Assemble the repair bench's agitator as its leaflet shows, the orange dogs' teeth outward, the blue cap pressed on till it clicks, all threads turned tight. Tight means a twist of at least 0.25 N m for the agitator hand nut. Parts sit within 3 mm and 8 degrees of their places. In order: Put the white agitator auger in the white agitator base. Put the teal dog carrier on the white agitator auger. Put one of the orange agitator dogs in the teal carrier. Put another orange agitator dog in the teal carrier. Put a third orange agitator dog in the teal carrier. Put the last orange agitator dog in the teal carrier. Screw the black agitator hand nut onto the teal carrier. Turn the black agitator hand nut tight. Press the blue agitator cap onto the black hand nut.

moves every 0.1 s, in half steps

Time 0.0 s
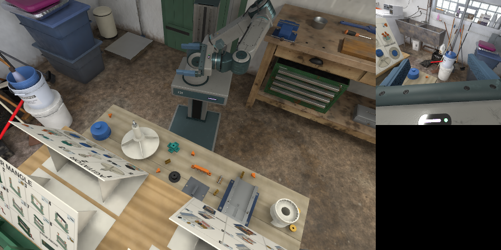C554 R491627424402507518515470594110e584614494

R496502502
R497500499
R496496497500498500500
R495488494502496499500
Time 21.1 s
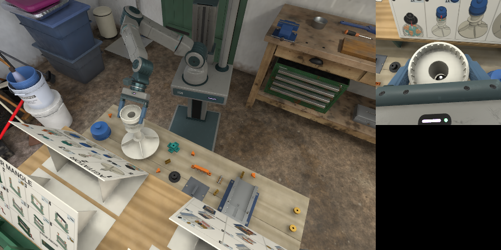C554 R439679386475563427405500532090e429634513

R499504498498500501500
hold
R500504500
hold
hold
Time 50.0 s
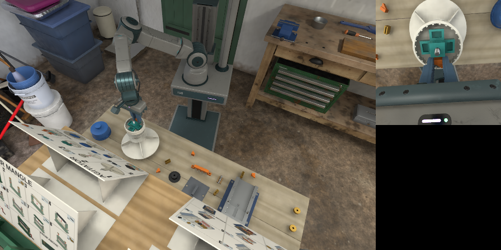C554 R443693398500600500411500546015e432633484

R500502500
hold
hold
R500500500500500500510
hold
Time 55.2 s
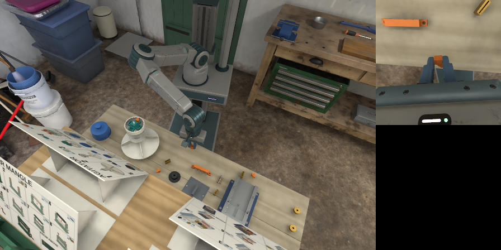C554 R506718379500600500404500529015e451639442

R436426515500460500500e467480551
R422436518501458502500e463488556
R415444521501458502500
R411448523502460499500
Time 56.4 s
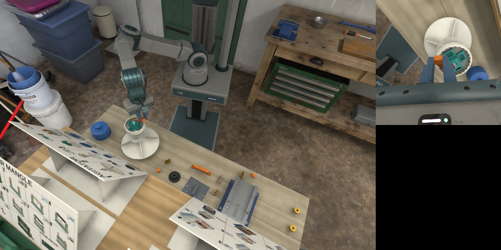C554 R450682392500600500419500441015e432637475

R415468521500456500500e491502527
R425490519500452500500e495494527
R446516513501458502500e493502519
R470534506501466502500
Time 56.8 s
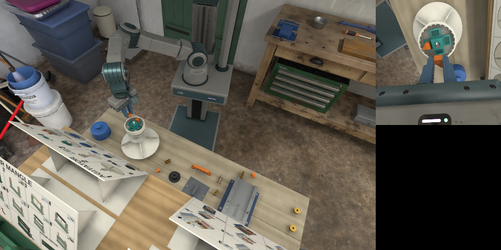C554 R436682395500600500442500418015e430638481

R486542502500474500500
R496536500500484500500
R500520500498492501500
hold
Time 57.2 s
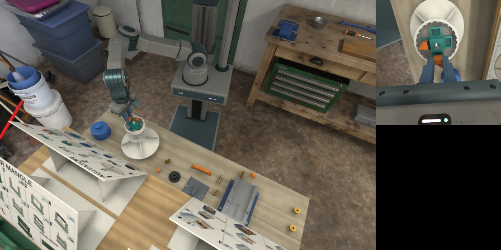C554 R435688395500600500452500412015e428642482

R500500500500500500500
hold
hold
R501504502
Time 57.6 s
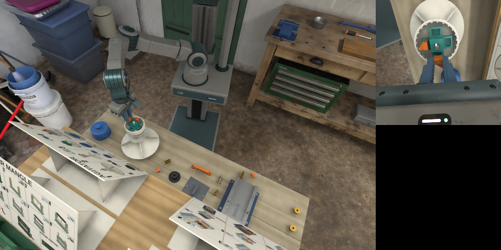C554 R435688395500600500451500413015e428642482

R500506500500498500500
R500508500
R502508499
R500510500502498499500
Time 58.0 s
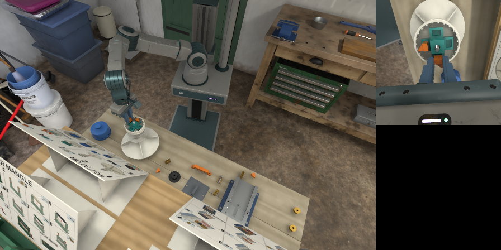C554 R435690395500600500452500412015e427643482

R499510498
R499508498
R502508499
R501508502
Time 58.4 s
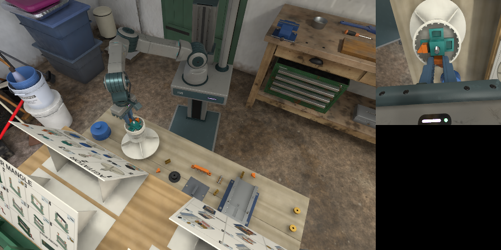C554 R435692395500600501453501412015e427643481

R500508500
R500508500
R500508500
hold
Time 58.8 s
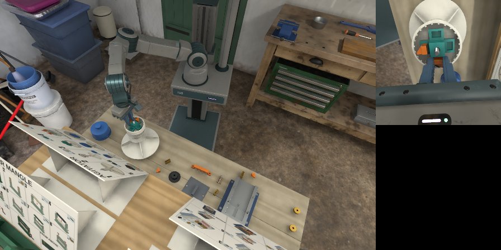C554 R435693395500600501453501412015e427644481

hold
R500500500
hold
R500500500500500500510
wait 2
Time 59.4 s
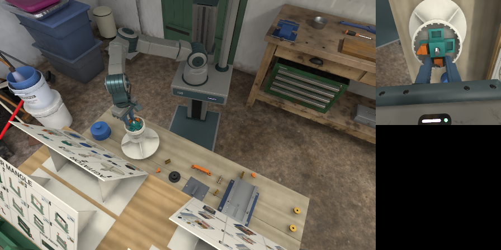C554 R435693395500600501453501412025e427644481

hold
R500496500
R504472498
R513450496500502500500
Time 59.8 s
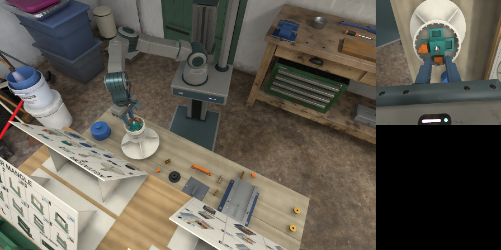C554 R436689395500600501453501412025e427643481

R544456485500508500503e515478481
R573476476500514500500e517482470
R591498472500516500500e518486463
R597512471500518500500
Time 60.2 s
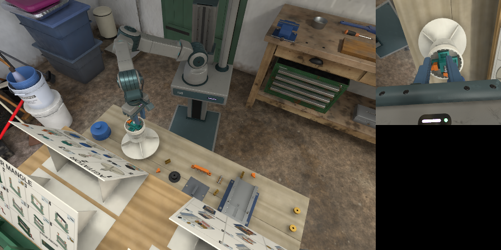C554 R452686390500600501444500417028e431638475

R598520468500518500500
R598522468499518498500
R596520469499518498500e526496448
R596520469500518500500e529498444
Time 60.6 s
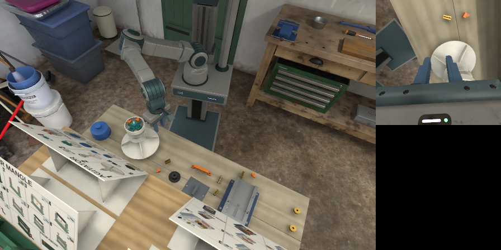C554 R473690383500600501433500426028e437636464

R596522469500518500500e534496441
R599520470497518499500e538496441
R597520471499518498500
R596520469500518500500
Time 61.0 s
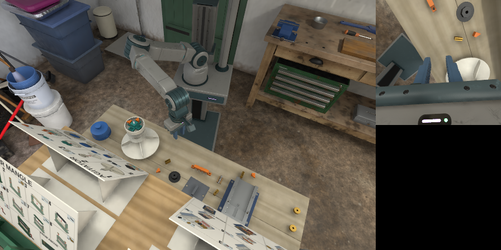C554 R494695377500600501423500436028e445635451

R596520469500518500500
R598518468497516499500e553504439
R596520469497516499500e555510440
R596522469500518500500e561510442
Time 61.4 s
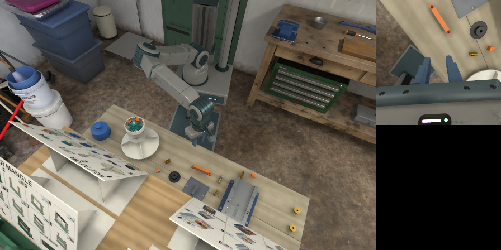C554 R516699370500600500416500447028e457636438

R596520469500518500500
R597520471499518498500
R597520471499518498500
R597520471500518500500
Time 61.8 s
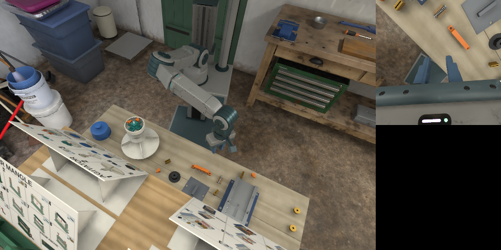C554 R537704363500600501409500459028e473638426

R596522469498518501500e579522453
R596524469497518499500e580528455
R594528470499518498500
R593532471500518500500
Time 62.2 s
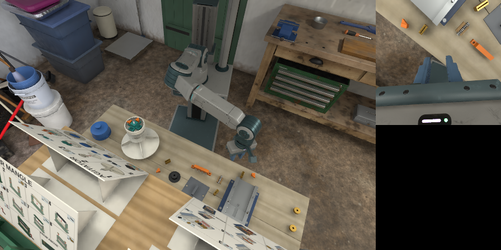C554 R558710357500600501404500472028e491643417

R591540472498518501500
R587546473497518499500
R575548477499516498500
R561548479500514500500
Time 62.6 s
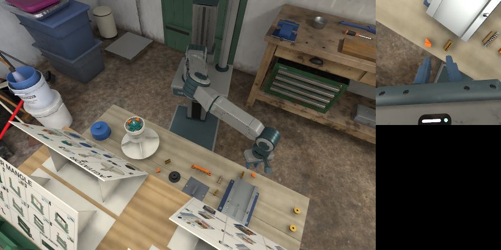C554 R576720351500600501401500485028e510651411

R544540485498512501500
R529528491497508499500
R512514497
R502504499
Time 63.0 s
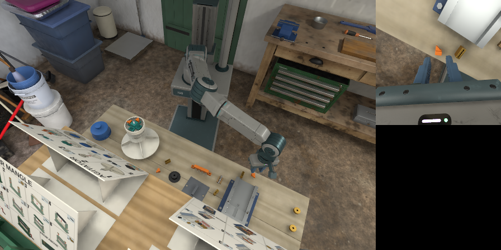C554 R581725349500600500401500489028e518656410

R500500500500500500500
hold
hold
R498508501500512500500
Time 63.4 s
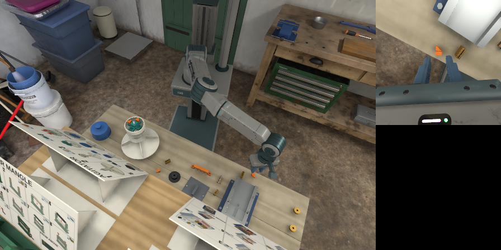C554 R581725349500600500400500491028e518656410

R497518499500524500500
R497526499500528500500
R500530500500526500500
R500532500499518498500
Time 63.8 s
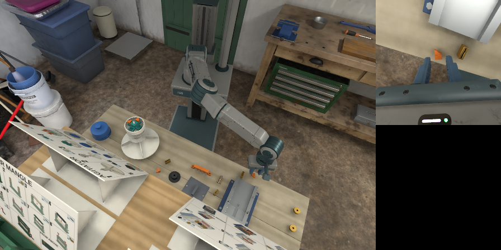C554 R581731349500600500401500510028e518658409

R499532498
R497528499500502500500
R500522500
R500512500
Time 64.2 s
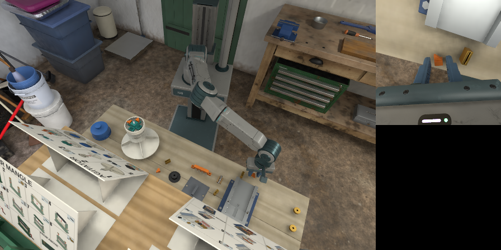C554 R581737349500600500401500512028e518661409

hold
hold
R498500501500500500472
hold
hold
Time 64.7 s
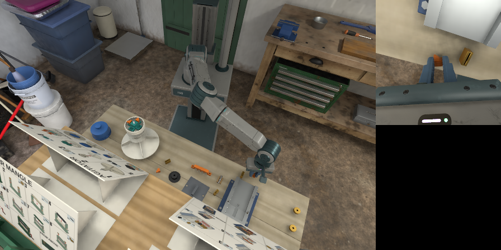C554 R581737349500600500401500512015e518661409

R500498500
hold
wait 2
R496470502500496500500e494490501
R493438503500492500500e487476504
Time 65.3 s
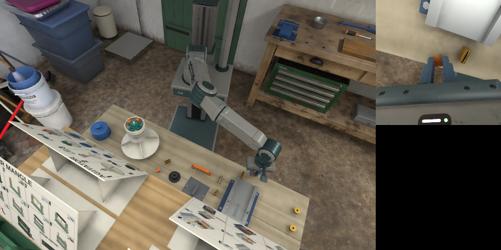C554 R581732349500600500401500510015e518660409

R473418509500486500500e469454510
R453416514500482500500e449448514
R430426521502480499500
R416440525502478499500
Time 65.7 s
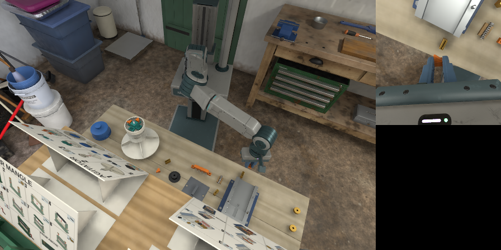C554 R569716353500600500400500496015e507650411

R408454526500476500500
R403464529501476502500
R401470530503476501500
R399472531502476499500
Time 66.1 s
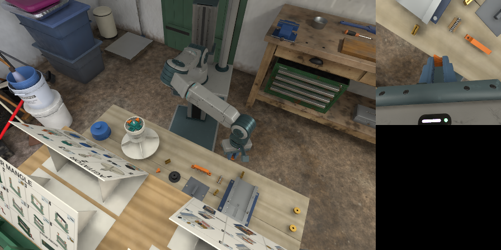C554 R548708359500600500402500478015e487641418

R399472531500478500500e415482541
R399472529501478502500
R400474528503476501500
R401474530502476499500
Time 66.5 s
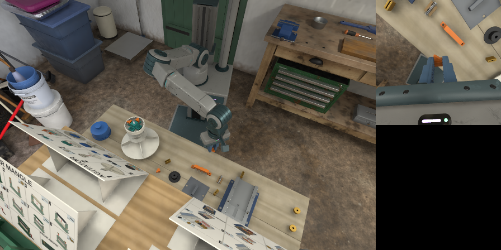C554 R526702365500600500408500461015e469637429

R399472531500478500500
R399472531500478500500e434494556
R401474530501478502500e438498556
R400474528501478502500e443500556
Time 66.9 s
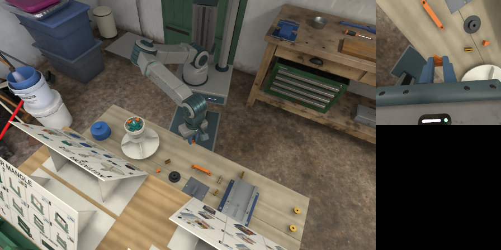C554 R504696372500600500416500446015e454635441

R400472528500476500500
R399472531502476499500
R399474531503478501500
R401472530501478502500
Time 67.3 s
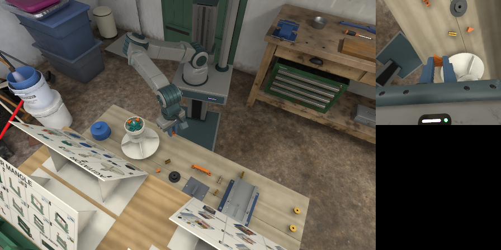C554 R482690378500600500427500432015e443635455

R400472528500478500500e463508556
R400474528500478500500e465512552
R400478528501476502500e471510550
R403482529501476502500e473510546
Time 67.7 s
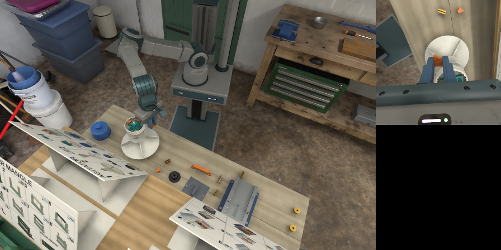C554 R461684385500600500440500420015e436636466

R415494526500478500500e475514541
R428510521500482500500e479518530
R451520515501486502500
R469524509501490502500
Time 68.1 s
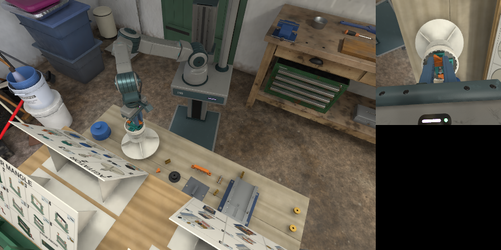C554 R447687389500600500451500413015e431640474

R487516504
hold
R500500500
hold
hold
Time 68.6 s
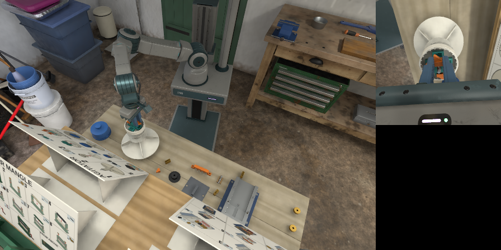C554 R446688389500600500452500413015e430641474

R500504500
R500508500
R500508500
R500508500
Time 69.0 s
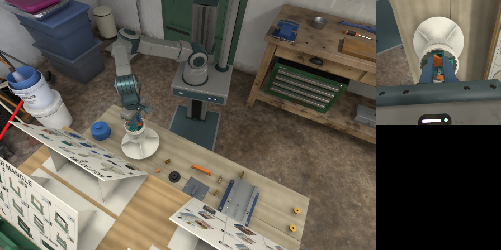C554 R446689389500600500451500413015e430641474

R502508499500498500500
R502508499
R500508500
R500508500
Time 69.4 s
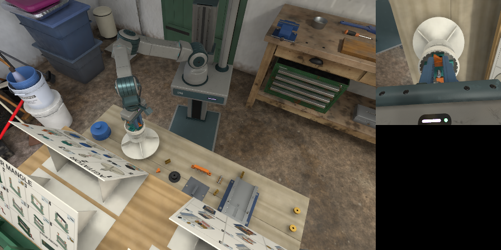C554 R446691389500600500452500412015e430642474

R500508500
R500508500
R500508500
R500508500
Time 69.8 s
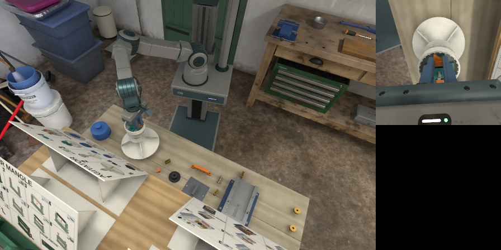C554 R446693389500600500452500412015e429643474

hold
hold
hold
R500500500500500500510
hold
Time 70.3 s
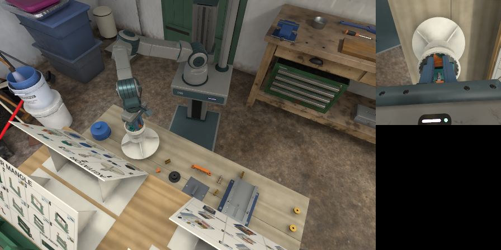C554 R446694389500600500452500412025e429643474

hold
hold
R501484497
R504458494500498500500
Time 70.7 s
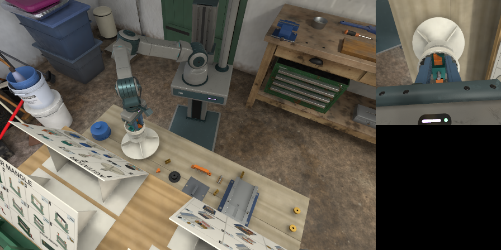C554 R446691388500600500452500412025e430643474

R517458476499486503503
R537488447500470504500e520508439
R548522424503460505500e525524419
R552542419503458505500
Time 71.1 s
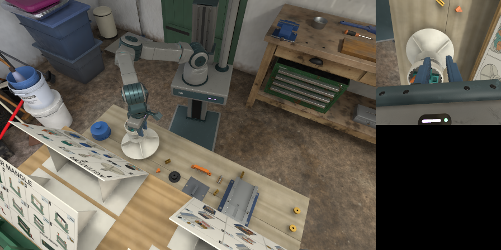C554 R454691376497600501474500403028e434643463

R550552425501458506500
R548562428499456507500
R541574433499456507500
R536584445498456505500
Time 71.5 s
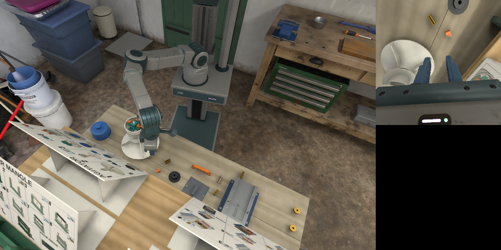C554 R464705361492600499507500400028e441650446

R526588457498456505500e514550460
R517586470498460505500e505554473
R511572481498468505500
R506552488497478504500
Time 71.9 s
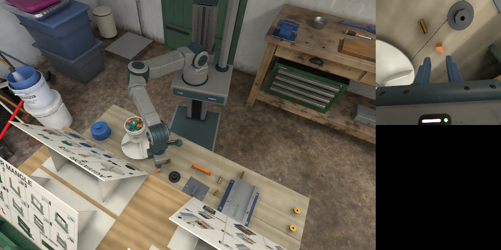C554 R468722355489599496534500406028e444660440

R504532494498488501500
hold
R500502500500498500500
hold
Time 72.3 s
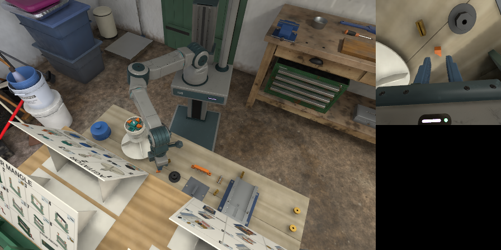C554 R468725355489599495537500407028e444662439

hold
R497520499500502500500
R495540498501504502500
R495548498
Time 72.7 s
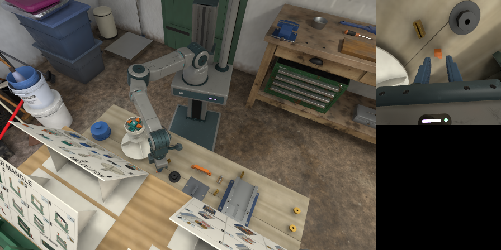C554 R468730354489599496536500407028e444664439

R496540500
R496530500
R497524499
R499514498
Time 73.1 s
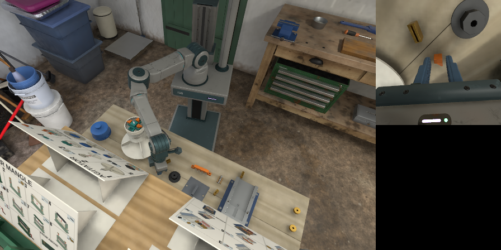C554 R467737354488599496536501407028e443668438

hold
hold
R500498500500500500472
hold
hold
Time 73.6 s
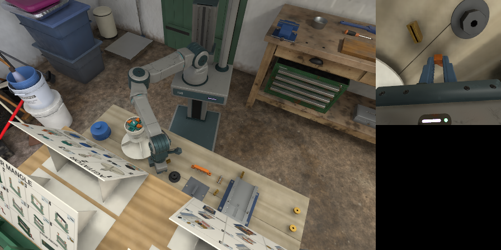C554 R467737354488599496536500407015e443668438

hold
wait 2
R500492509
R502482517e489492514
R502464514e491488513
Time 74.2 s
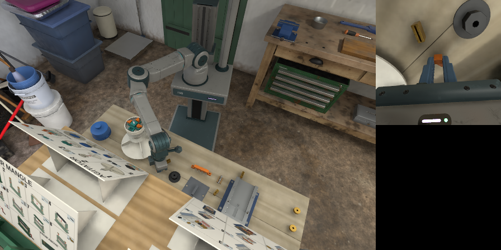C554 R467735356488599496536500407015e442667440

R501448506
R501434502500492500500
R500424500500486500500
R500412500500480500500
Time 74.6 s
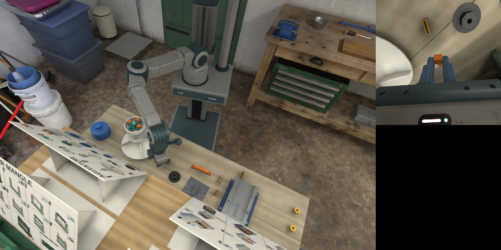C554 R467721357489599495541500409015e442660441

R498402501500476500500e504460509
R490400511500474500500
R477406522500474500500
R462416536500472500500
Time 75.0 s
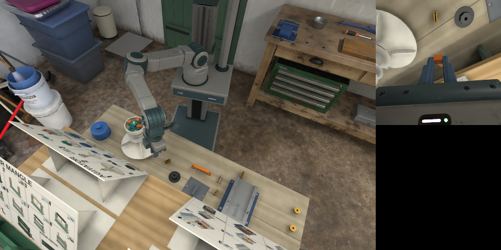C554 R465700359490599493557500418015e442650446

R452430548502470499500
R441444557502472499500
R436456564500472500500e462490569
R433466568500474500500e462498574
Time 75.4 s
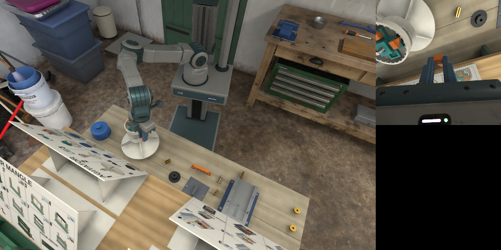C554 R453687371492599491574500433015e435645460

R432476566500474500500e466502572
R441492557501476502500e471506563
R452508548501480502500
R466520532502484499500
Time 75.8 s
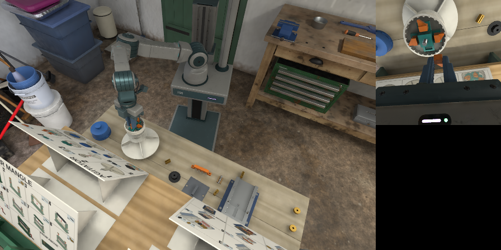C554 R440685384493599489585500447015e428646474

R479522521502488499500
R491514509
hold
R500502500
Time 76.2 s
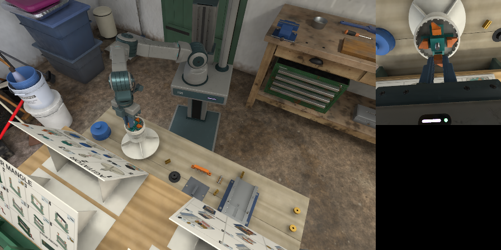C554 R437688386494599489588500452015e426648477

hold
hold
R500502500
R500506500
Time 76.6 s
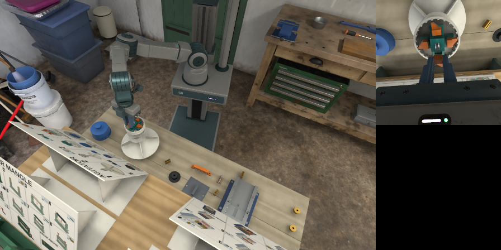C554 R437688386494599489587500452015e426648477

R500508500500502500500
R501508502
R501508502
R500508500498502501500
